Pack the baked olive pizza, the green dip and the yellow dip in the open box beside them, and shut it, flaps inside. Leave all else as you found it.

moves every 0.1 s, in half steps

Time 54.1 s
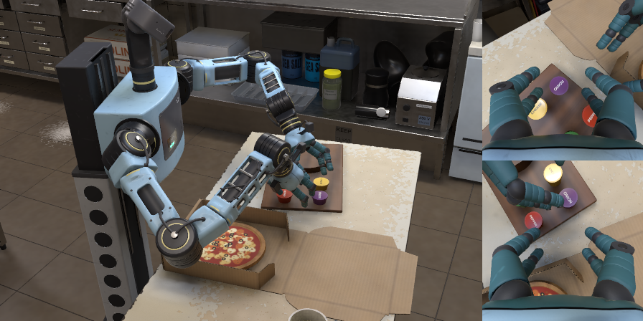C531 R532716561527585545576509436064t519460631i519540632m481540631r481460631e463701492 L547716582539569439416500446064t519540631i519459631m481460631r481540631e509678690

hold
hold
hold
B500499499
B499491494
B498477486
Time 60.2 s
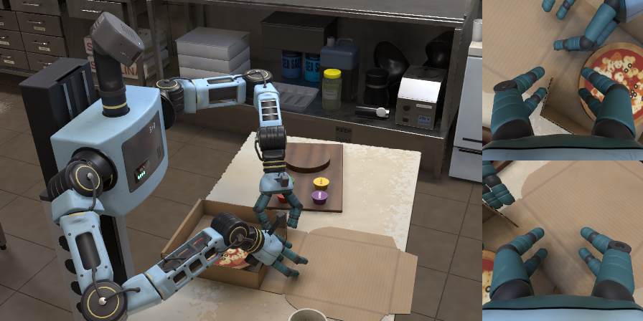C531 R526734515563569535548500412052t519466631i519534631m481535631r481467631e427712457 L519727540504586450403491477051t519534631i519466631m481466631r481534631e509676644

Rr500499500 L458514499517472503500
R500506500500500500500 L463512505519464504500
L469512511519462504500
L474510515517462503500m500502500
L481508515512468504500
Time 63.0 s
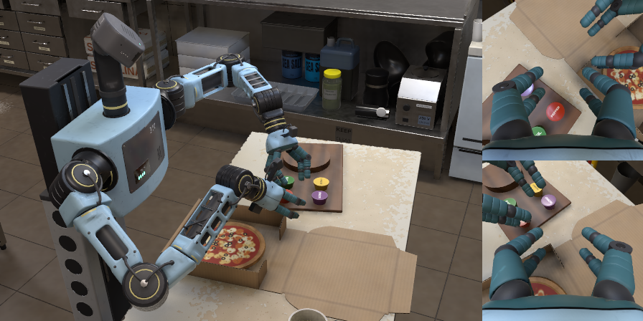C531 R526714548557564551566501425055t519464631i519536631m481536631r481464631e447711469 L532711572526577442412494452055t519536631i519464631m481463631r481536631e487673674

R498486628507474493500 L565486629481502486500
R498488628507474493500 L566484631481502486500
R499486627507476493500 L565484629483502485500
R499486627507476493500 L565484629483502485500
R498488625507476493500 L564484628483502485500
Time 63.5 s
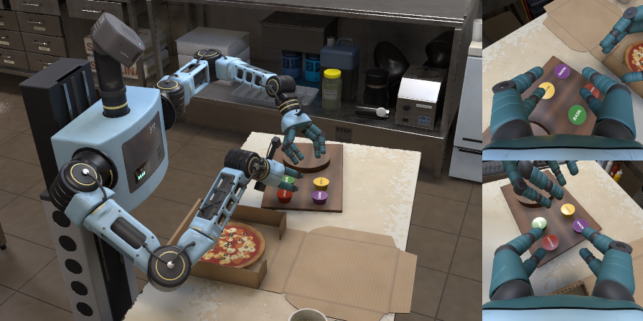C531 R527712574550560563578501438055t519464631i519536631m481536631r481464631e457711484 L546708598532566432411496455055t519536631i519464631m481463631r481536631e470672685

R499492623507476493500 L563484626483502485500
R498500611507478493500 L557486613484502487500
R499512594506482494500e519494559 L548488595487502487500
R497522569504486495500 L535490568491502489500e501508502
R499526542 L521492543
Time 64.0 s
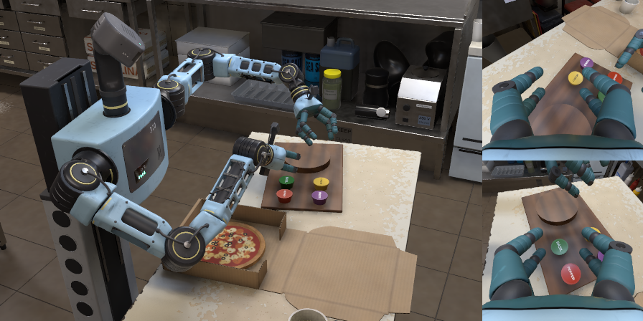C531 R527712596542556572586500449055t519464631i519536631m481536631r481464631e463710497 L557706619536556425410499456055t519536631i519464631m481463631r481536631e465672686

R497524521503494498500 L510496522
R497514507
hold
hold
hold
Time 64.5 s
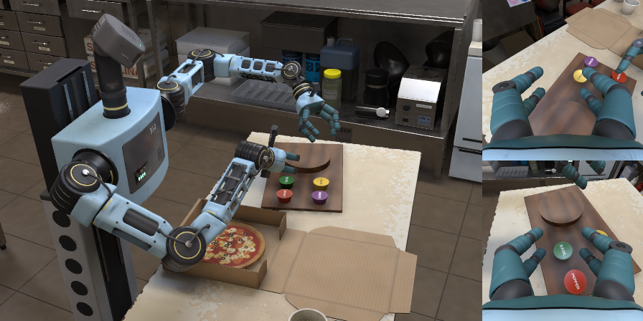C531 R527715598541554573588500452055t519464631i519536631m481536631r481464631e463711499 L559706622537555425410500456055t519536631i519464631m481463631r481536631e465673686

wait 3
R498498497 L498496497
hold
hold
L498498497
hold
hold
Re504486495
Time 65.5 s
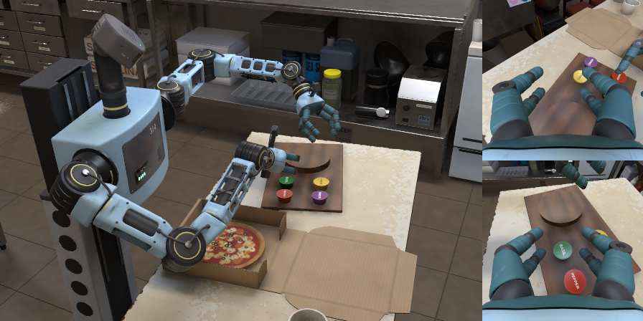C531 R527715598541554573588500452055t519464631i519536631m481536631r481464631e463711498 L559705622537555425410500456055t519536631i519464631m481463631r481536631e465673686

Re512470482
Re520452472
Re522450471
hold
hold
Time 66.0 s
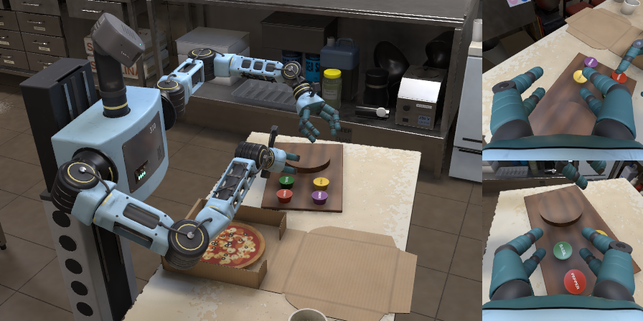C531 R527715598541554573587500451055t519464631i519536631m481536631r481464631e465704494 L559705622536555425410500456055t519536631i519464631m481463631r481536631e465672686

hold
hold
R498510501
R501524504
R504546509
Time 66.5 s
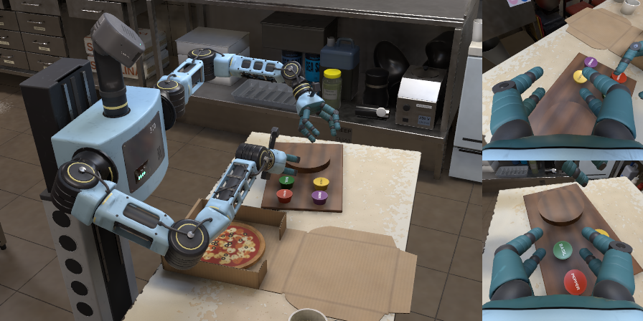C531 R527717598541554573588500452055t519464631i519536631m481536631r481464631e465704494 L559705622537555425410500456055t519536631i519464631m481463631r481536631e465673686

R507562514
R506568517
R506564517e495516522
R504550514
R504534509
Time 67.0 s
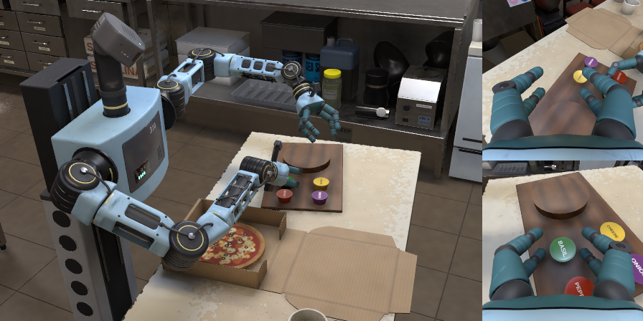C531 R529729602540554574588500452055t519464631i519536631m481536631r481464631e464708498 L559705622537555425410500456055t519536631i519464631m481463631r481536631e465672686

R501520504
hold
hold
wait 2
Rt500509500i500494500m500495500r500506500
Ri500492499m500497501r500503501
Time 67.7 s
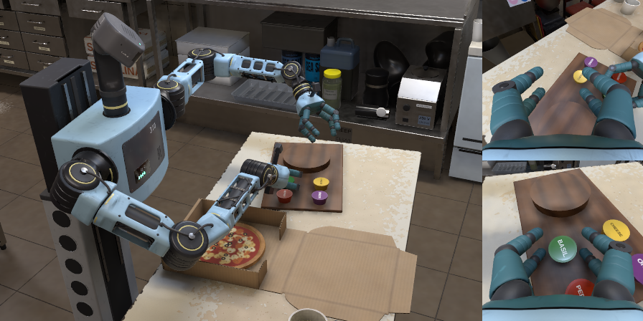C531 R529731602541554573588500452053t519466631i519535631m481535631r481465631e464709498 L559705622537555425410500456055t519536631i519464631m481463631r481536631e465672686

Rt500508500i500492499m500497501r500503501
Rt500508500i500493499m500497501r500503501
Rt500508500i500494500m500497501r500504501
Rt500508500i500495500m500497501r500504501
Rt500506500i500495500m500496501r500505500
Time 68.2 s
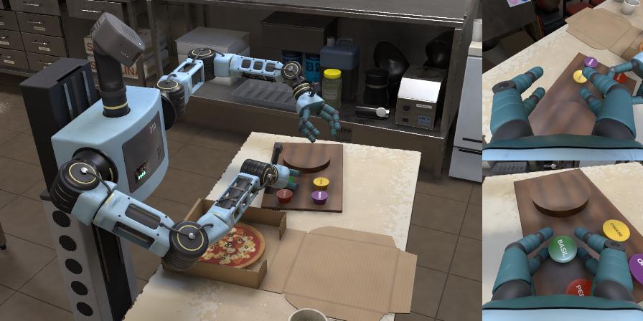C531 R529731602541554573588500452030t519479631i519525631m481531632r481470633e464708498 L559705622537555425410500456055t519536631i519464631m481463631r481536631e465672686

Ri500495500m500496501r500505500
Ri500495500m500495501r500506500
Ri500495500m500495500r500505500
Ri500494499m500493499r500506500
Ri500494499
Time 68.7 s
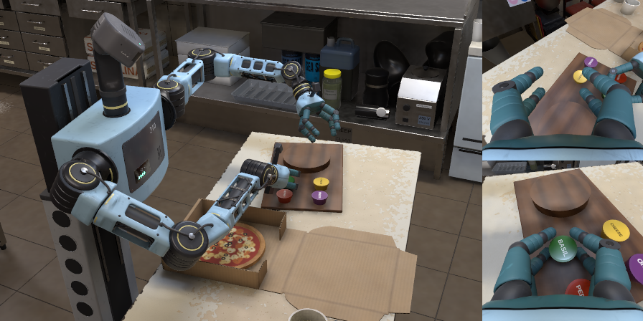C531 R529731602541554573588500452017t519483631i519517630m481527633r481474633e464708498 L559705622537555425410500456055t519536631i519464631m481463631r481536631e465672686

Ri500494499r500506499
Ri500494499
R497494499i500494499
R497484499i500494499
R499464498
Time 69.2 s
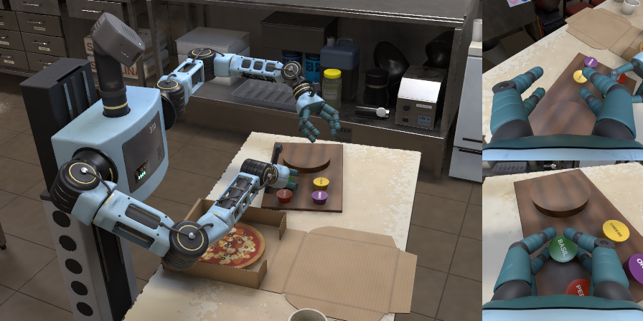C531 R529731602541554573588500452009t519483631i519508629m481527633r481474634e464708498 L559705622537555425410500456055t519536631i519464631m481463631r481536631e465672686

R497442495 L496498498
R492426484500504500500 L496498493
R487422465500508500500 L492500488
R477428439500514500500 L490500478
R468446411500520500500e481494424 L486502468
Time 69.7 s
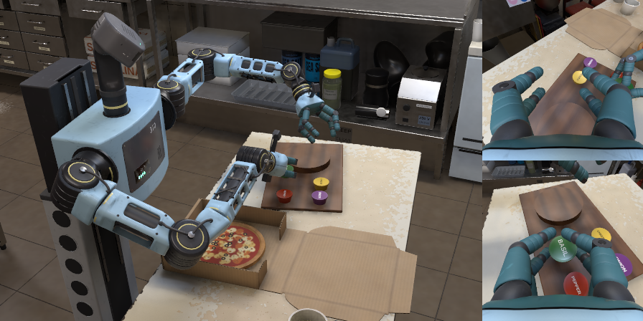C531 R528718598543554572586500449006t519483631i519506628m481527633r481474634e465705494 L558706620537555425410500456055t519536631i519464631m481463631r481536631e465672686

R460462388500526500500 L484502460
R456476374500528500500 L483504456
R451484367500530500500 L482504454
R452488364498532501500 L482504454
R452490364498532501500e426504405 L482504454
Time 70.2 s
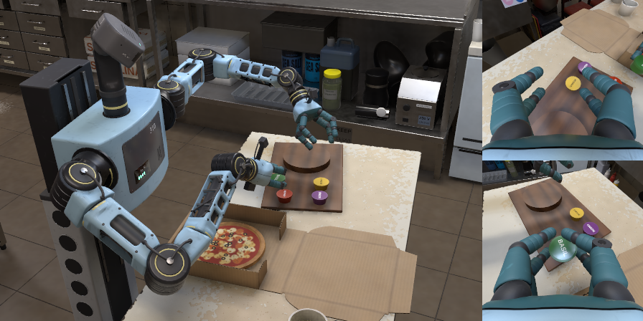C531 R520712574556554563575500433006t519483631i519506628m481527633r481474634e455707475 L555707612537555425410500456055t519536631i519464631m481463631r481536631e466672686

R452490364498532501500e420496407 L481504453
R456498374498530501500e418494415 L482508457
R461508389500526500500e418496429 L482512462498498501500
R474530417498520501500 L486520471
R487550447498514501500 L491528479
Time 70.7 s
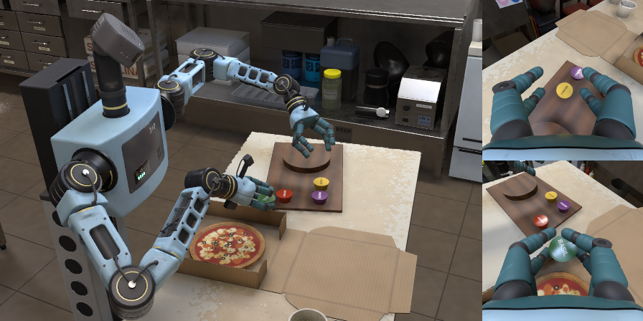C531 R513712552566554552561500421006t519483631i519506628m481527633r481474634e439707459 L553708605537555425410500456055t519536631i519464631m481463631r481536631e467673686

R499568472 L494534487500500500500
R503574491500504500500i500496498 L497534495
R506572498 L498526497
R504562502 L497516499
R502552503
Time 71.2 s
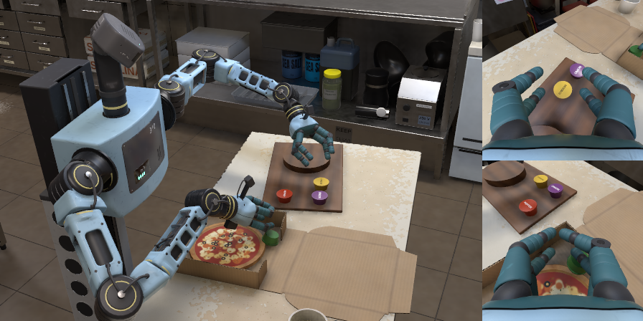C531 R513726547568555548558500418003t519483631i519503627m481521632r481480632e433712459 L552715603537554425410500456055t519536631i519464631m481463631r481536631e468673685

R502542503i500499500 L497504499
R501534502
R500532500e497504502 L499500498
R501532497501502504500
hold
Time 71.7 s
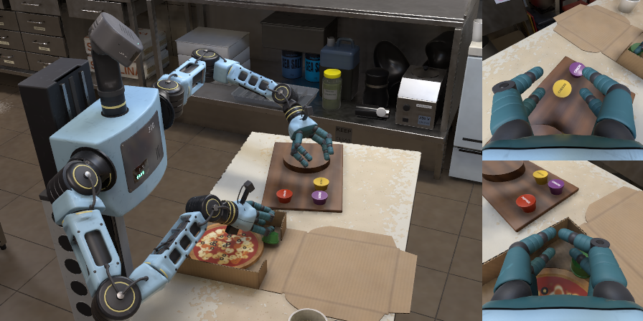C531 R513729548570553548558497419002t519483631i519502627m481519631r481480632e432713460 L551715603537554425410500456055t519536631i519464631m481463631r481536631e468673685

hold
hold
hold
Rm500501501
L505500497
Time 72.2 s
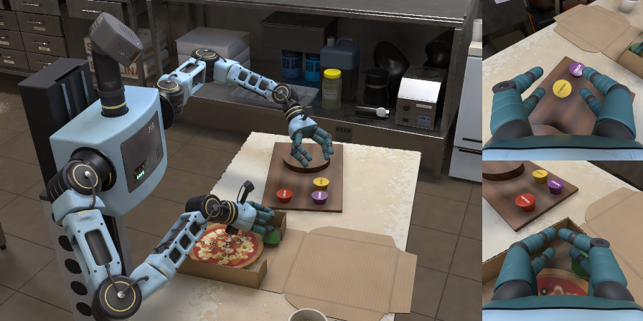C531 R513729548570553547558496419002t519483631i519502627m481518630r481480632e432713460 L551715603537554425410500456055t519536631i519464631m481463631r481536631e468673685

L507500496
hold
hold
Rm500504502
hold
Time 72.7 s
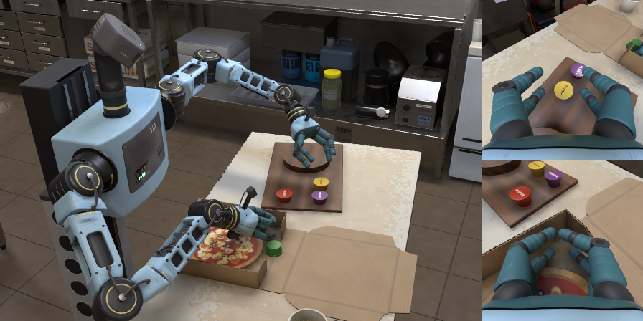C531 R514734548569555548557499418002t519483631i519502627m481518631r481480632e431714460 L553716602537555425410499456055t519536631i519464631m481463631r481536631e469673685

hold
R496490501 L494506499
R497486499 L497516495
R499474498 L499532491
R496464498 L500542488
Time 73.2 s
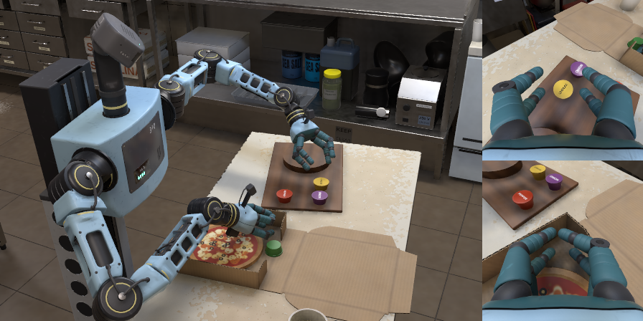C531 R514731548569555548557500418002t519483631i519502627m481518631r481480632e432714460 L553718602537554425410499456055t519536631i519464631m481463631r481536631e469673685

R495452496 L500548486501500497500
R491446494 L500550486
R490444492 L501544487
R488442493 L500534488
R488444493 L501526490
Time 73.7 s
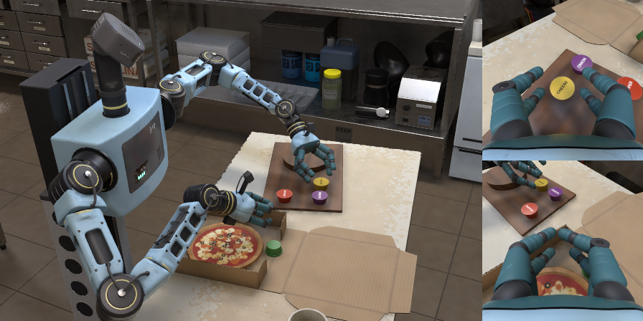C531 R512720547569555548557500418002t519483631i519502627m481518631r481480632e434710459 L553727599537554425410500456055t519536631i519464631m481463631r481536631e472675683

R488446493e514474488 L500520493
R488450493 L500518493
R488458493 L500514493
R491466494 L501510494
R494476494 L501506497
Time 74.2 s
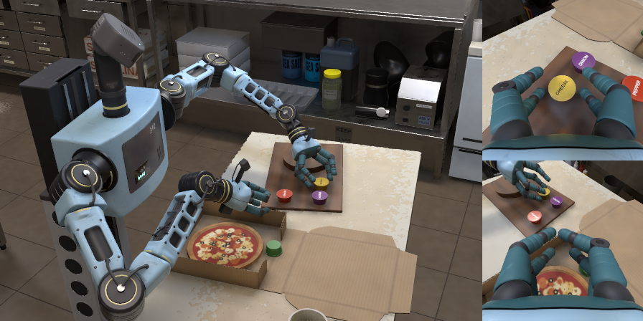C531 R511712546569555548557500418002t519483631i519502627m481518631r481480632e436706457 L554731598537554425410501456055t519536631i519464631m481463631r481536631e474676682

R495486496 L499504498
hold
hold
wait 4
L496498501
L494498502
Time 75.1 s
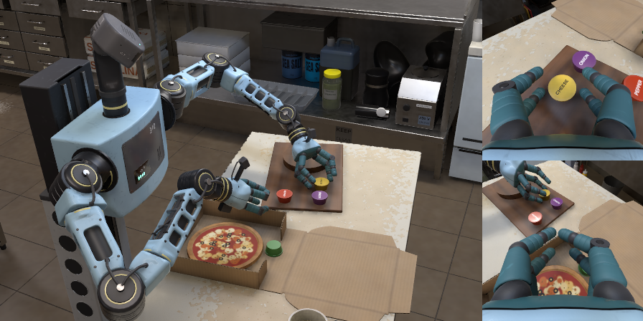C531 R510711546569555548557500418002t519483631i519502627m481518631r481480632e436705457 L554731598537554425410501456055t519536631i519464631m481463631r481536631e475676682

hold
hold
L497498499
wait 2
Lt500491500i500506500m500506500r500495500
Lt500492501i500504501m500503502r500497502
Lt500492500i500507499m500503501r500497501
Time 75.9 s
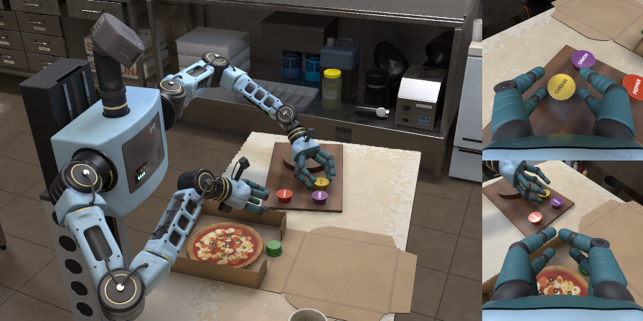C531 R510711546569555548557500418002t519483631i519502627m481518631r481480632e436705457 L553731599537554425410501456046t519530631i519468631m481466631r481534631e474676683

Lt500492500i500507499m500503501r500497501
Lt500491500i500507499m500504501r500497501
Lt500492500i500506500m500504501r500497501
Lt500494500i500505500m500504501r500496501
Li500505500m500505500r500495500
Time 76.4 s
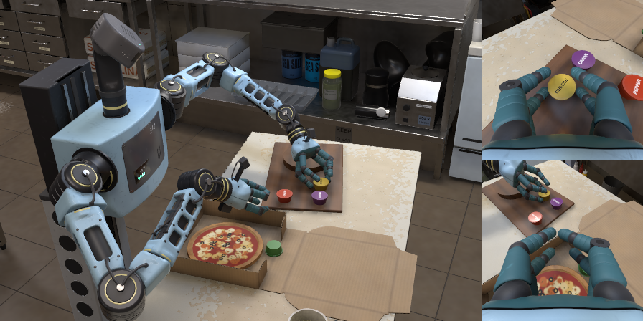C531 R510711546569555548557500418002t519483631i519502627m481518631r481480632e436705457 L553731599537554425410501456025t519518631i519476631m481471633r481530633e474676683

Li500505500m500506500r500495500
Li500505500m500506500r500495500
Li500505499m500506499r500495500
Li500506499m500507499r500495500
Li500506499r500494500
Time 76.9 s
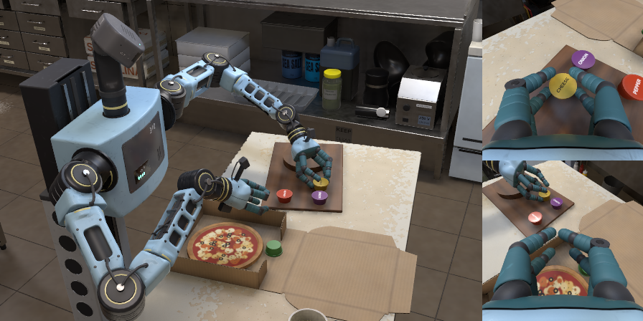C531 R510711546569555548557500418002t519483631i519502627m481518631r481480632e436705457 L553731599537554425410501456017t519517631i519483630m481475633r481527633e474676683

Li500505499
Rt500489500i500526504m500509500r500493499 L497492499i500505499m500505499r500494499
Rt500480500i500534504m500518500r500484499 L497482499i500505499
Rt500483500i500530503r500485499 L496462498i500505499
R497498495 L496440493
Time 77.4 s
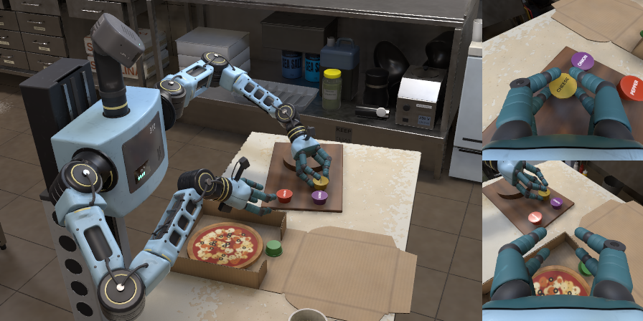C531 R510711546569555548557500418046t519467631i519529631m481532631r481468632e436705457 L553729599538554425410501456009t519516631i519491629m481475633r481526634e473675683

R498498487 L488426482
R500498471500502500500 L476424463500502500500
R502496451 L461436440
R503494431500504500500 L443456413500504500500
R502494415500506500500 L430474393
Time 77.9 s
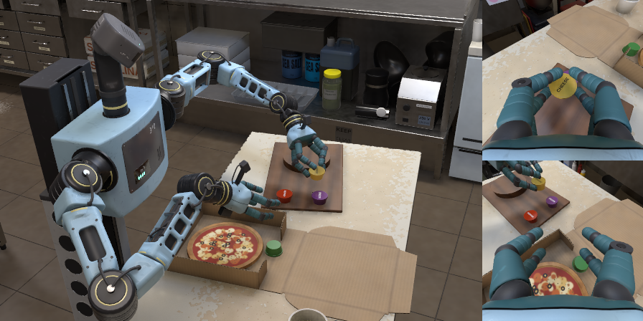C531 R511710539569555547557500418055t519464631i519536631m481536631r481464631e432703453 L548716591537554425410501456007t519516631i519493628m481475633r481526634e472674683

R500494405498508501500 L421488379500504500500
R497494400498508501500 L418494374
R494494399498506501500 L417496373498504501500
R489494399498506501500 L417496373497504499500
R488494401498506501500 L417496373497504499500e580524440
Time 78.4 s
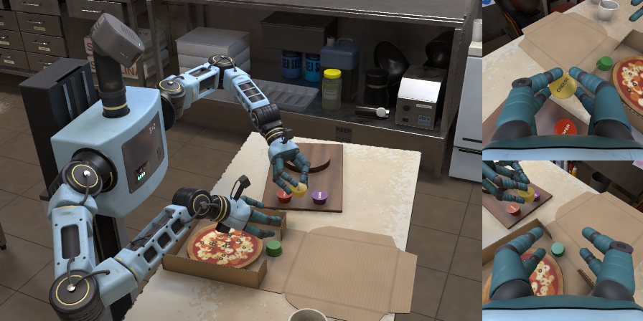C531 R510709520571556544553500415056t519464631i519536631m481536631r481464631e417695445 L533715567535555424409500459007t519516631i519493628m481475633r481526634e482677678

R486492402500508500500 L418496374499504498500e586526427
R484492403501508502500 L418496374e590532410
R486492402501508502500 L416496376499504498500e588534397
R488494401498506501500 L416496376
R490494401498506501500 L416496376498504501500
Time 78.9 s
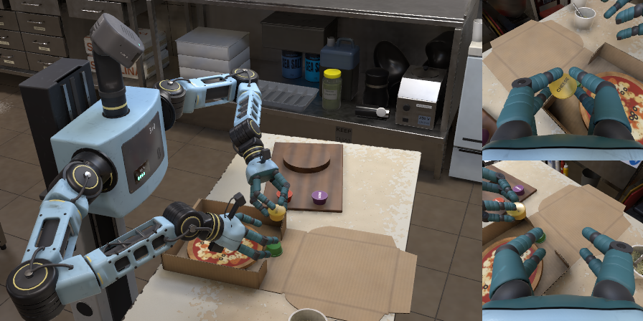C531 R508708501572556540549500413056t519464631i519536631m481536631r481464631e402684441 L517715542533555423408501461007t519516631i519493628m481475633r481526634e500683660

R491494403498506501500 L416498376498504501500
R494492406498508501500 L418498379
R494492411 L424498387
R494494425498506501500 L435498404499502498500
R494496444 L449498429
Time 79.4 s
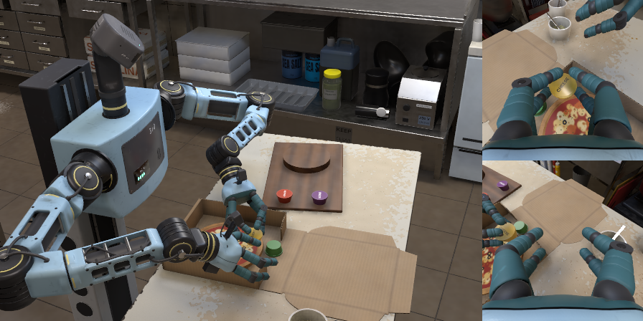C531 R507707482573557537545500411056t519464631i519536631m481536631r481464631e393676442 L502715518531554422407500463007t519516631i519493628m481475633r481526634e510691633

R496496464 L466500455500502500500
R498498482500502500500
L493500493
hold
R498498501
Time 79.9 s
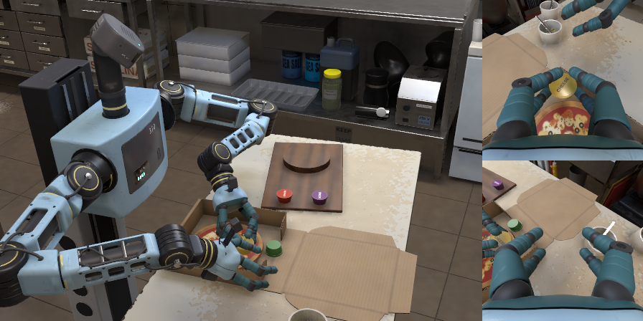C531 R506707477574557536544500410056t519464631i519536631m481536631r481464631e391674442 L498715512531555422407500464007t519516631i519493628m481475633r481526634e510692625

hold
hold
hold
R499498506 L499500506
L500500507
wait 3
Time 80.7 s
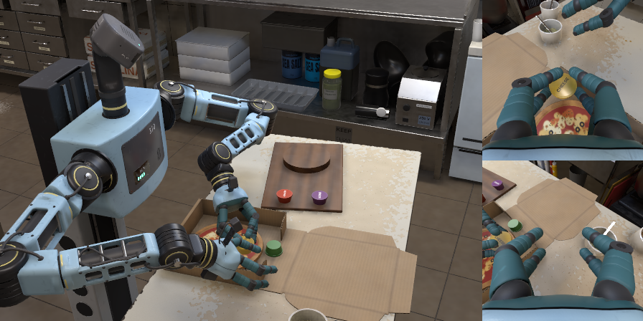C531 R506707477574557536544500410056t519464631i519536631m481536631r481464631e391674442 L498715512531555422407500464007t519516631i519493628m481475633r481526634e510692626

hold
L500506500
L501516497
L503530493
L505542490
L504552488e493522493
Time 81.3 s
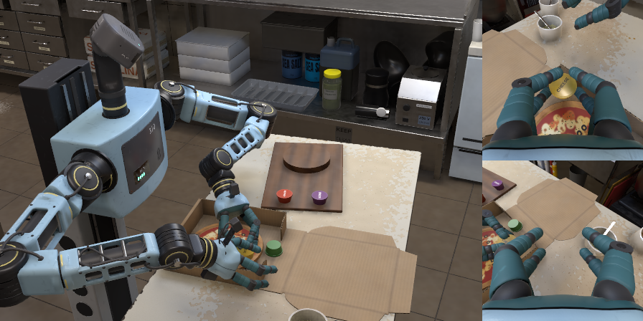C531 R506707477574557536544500410056t519464631i519536631m481536631r481464631e391674442 L499720511531555422407500464007t519516631i519493628m481475633r481526634e510694625

L504556488e493522493
L503552491
L501548494
L501538497
L499532498
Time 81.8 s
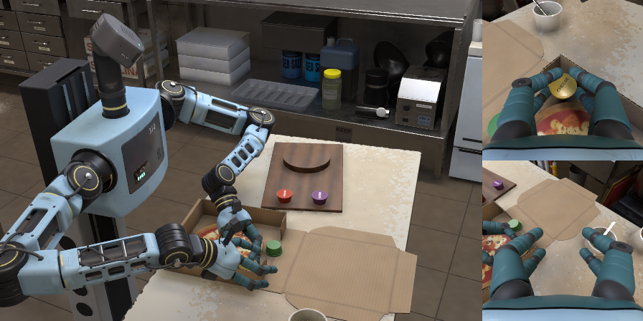C531 R506707477574557536544500410056t519464631i519536631m481536631r481464631e391674442 L499730509531555422407500464007t519516631i519493628m481475633r481526634e508699624

L500524500
L500516500
hold
L498504501
hold
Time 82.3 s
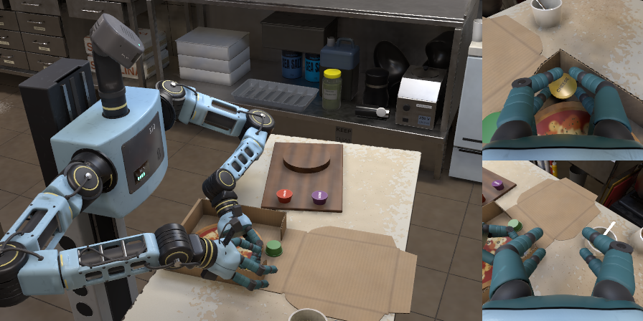C531 R506707477574557536544500410056t519464631i519536631m481536631r481464631e391674442 L499733508531555422407500464007t519516631i519493628m481475633r481526634e507701624

hold
hold
Li500505499m500494500r500506500
Lm500493501
Li500505499m500493501r500508501
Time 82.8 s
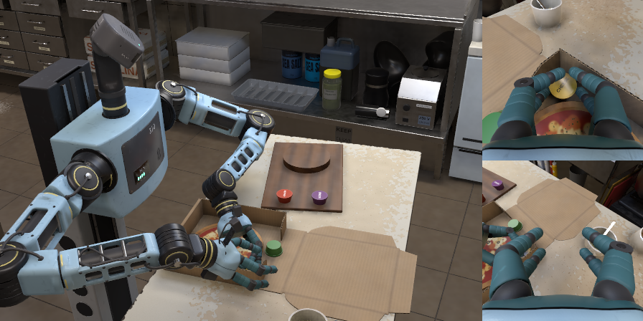C531 R506707477574557536544500410056t519464631i519536631m481536631r481464631e391674442 L499733508531555422407500464003t519516631i519497627m481471634r481530634e507701624

Lm500495499r500505499
hold
Lm500497499r500503499
Lm500497499r500502499
Lm500498499r500501499
hold
Lm500500499r500500499
Lr500499499
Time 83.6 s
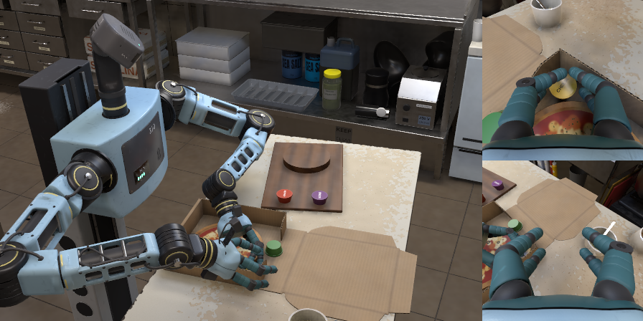C531 R506707477574557536544500410056t519464631i519536631m481536631r481464631e391674442 L499733508531555422407500464001t519516631i519499627m481465631r481534631e507701624

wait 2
L499490503
L499478506
L498456508
L496438512
L495420518500498500500
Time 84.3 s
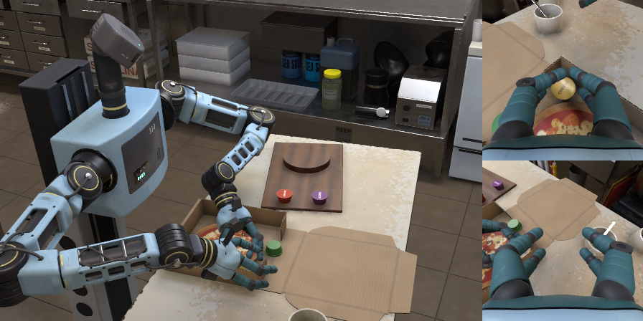C531 R507707477574557536544500410056t519464631i519536631m481536631r481464631e391674442 L499726510531555422407500464001t519516631i519499627m481465631r481534631e508698624

L494412523500494500500
L500420529500484500500
L506436532500476500500
L512462533501466502500
L518480531501458502500
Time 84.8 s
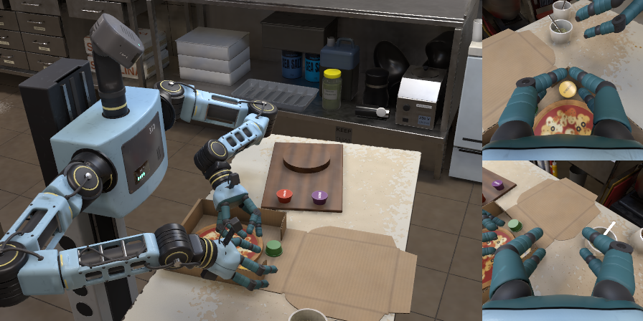C531 R506707477574557536544500410056t519464631i519536631m481536631r481464631e391674442 L500714514539555426411500454001t519516631i519499627m481465631r481534631e510693624

L521492532501452502500
L524498532501450502500e499500462
L524498532501448502500e504490462
L524500532501448502500e505474456
L525500531503448501500e508468457
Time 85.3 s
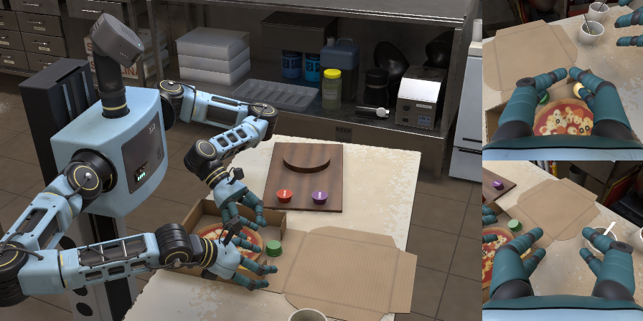C531 R506707477574557536544500410056t519464631i519536631m481536631r481464631e391674442 L505713521561556444433499426001t519516631i519499627m481465631r481534631e511692618

L525502531503448501500e507462455
L525502531503448501500e505458453
L525502531501450502500e502458456
L524508530501452502500e502464463
R499498503 L525514527501458502500e498466463
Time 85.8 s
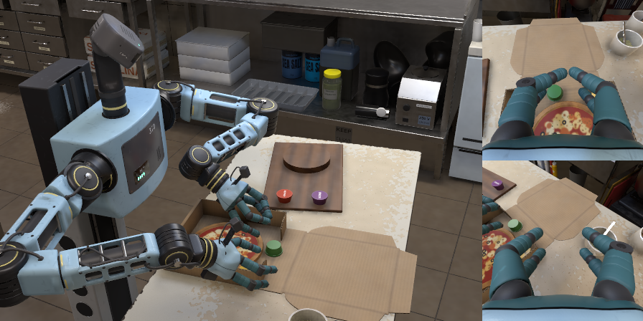C531 R506707477574557536544500410056t519464631i519536631m481536631r481464631e391674442 L511714527575558468461499408001t519516631i519499627m481465631r481534631e512684610

L520528520503466501500e500474474
L516536513503476501500e500474478
L511538510e498478482
L506534506e500486493
L502522503e499492496
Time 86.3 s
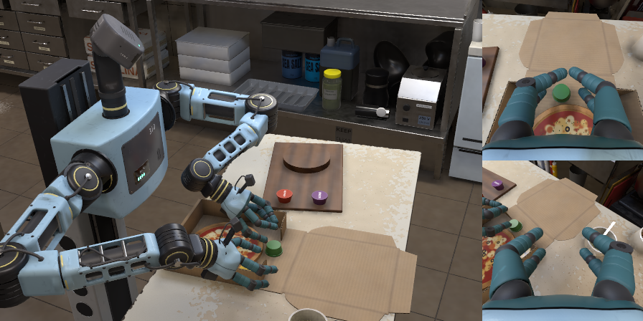C531 R507707477574557536544500410056t519464631i519536631m481536631r481464631e391674442 L514721530579558479474500403001t519516631i519499627m481465631r481534631e511679605

hold
hold
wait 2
L501506502e501498502
L504518502e499490496
L510534501498498501500e501490497
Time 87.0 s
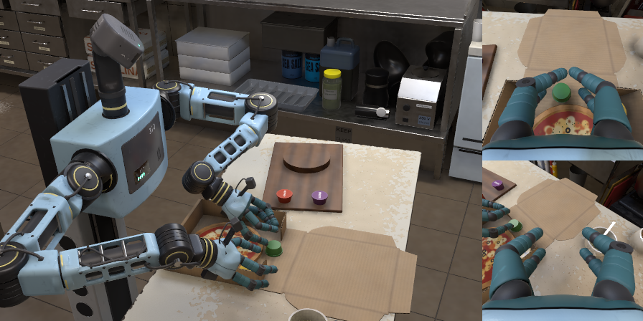C531 R507707477574557536544500410056t519464631i519536631m481536631r481464631e391674442 L514723530578558479474500403001t519516631i519499627m481465631r481534631e511679605

L513546501e498484489
L514550500e499484491
L512548500e497478485
L509538499e496478483
L506526501e498482489
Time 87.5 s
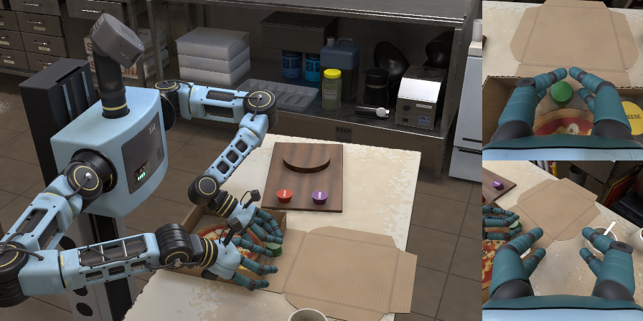C531 R507707477574557536544500410056t519464631i519536631m481536631r481464631e391674442 L517732529579558479475500403001t519516631i519499627m481465631r481534631e511675603

L504514502501500502500e499490496
Le501492497
hold
hold
hold
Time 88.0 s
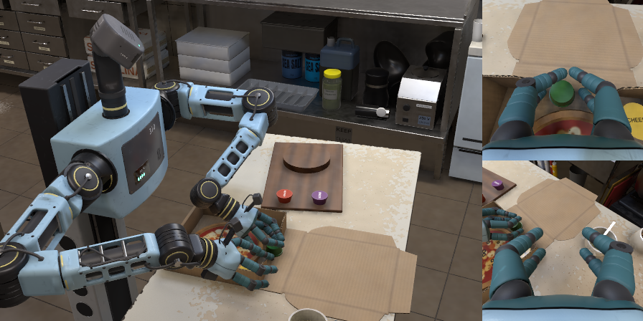C531 R507707477574557536544500410056t519464631i519536631m481536631r481464631e391675442 L518734529578559480475500403001t519516631i519499627m481465631r481534631e511673602

hold
Lm500506500r500494500
Lm500503501r500497501
Lm500503501r500497501
Lm500503501r500497501
Lm500503501r500496501
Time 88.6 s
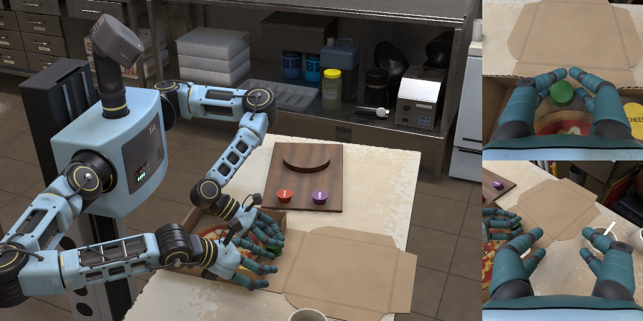C531 R507707477574557536544500410056t519464631i519536631m481536631r481464631e391675442 L518734529578559480475500403001t519516631i519499627m481470632r481530632e511673602

Lm500504501r500496501
Lm500504501r500495501
Lm500505500r500495500
Lm500506500r500494500
Lm500507499r500493499
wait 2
L497492502
L497480502m500506499
